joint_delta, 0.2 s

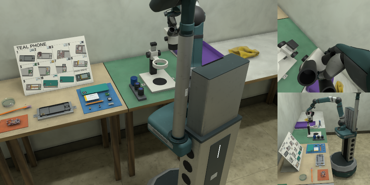R joints 33 5 95 46 -17, 502 -282 313, -11 -14 -98, 94 -33 -6, 64, tips 16 9 125, 21 88 126, 4 88 126. Torso joints 509. Base. Camera -702 820 947, 68 -47 -56, -58 -81 -2

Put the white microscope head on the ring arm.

R485413595499508485t501531495i499480499m500487498 B500500500
